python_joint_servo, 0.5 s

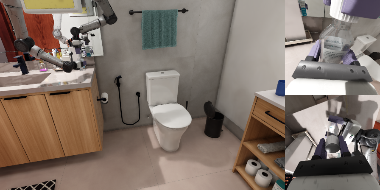R joints 62 20 -112 114 -127 74 -162, 300 -28 1132, -1 0 -100, -100 8 1, 35. L joints 20 17 -103 77 -83 -65 -56, 309 -34 1036, 87 -50 -5, -50 -87 1, 60. Torso joints 731. Base. Camera -1209 -321 1385, 89 -16 -44, -19 -98 -3
right.servo_j([1.083, 0.349, -1.953, 1.983, -2.224, 1.299, -2.819])
right.gripper.move(0.035)
left.servo_j([0.354, 0.293, -1.798, 1.352, -1.457, -1.142, -0.973])
left.gripper.move(0.060)
torso.move(0.731)
base.move(0.000, 0.000, 0.000)

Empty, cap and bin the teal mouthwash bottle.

right.servo_j([1.011, 0.369, -1.876, 1.976, -2.251, 1.357, -2.485])
right.gripper.move(0.000)
left.servo_j([0.354, 0.293, -1.798, 1.351, -1.457, -1.143, -0.971])
left.gripper.move(0.051)
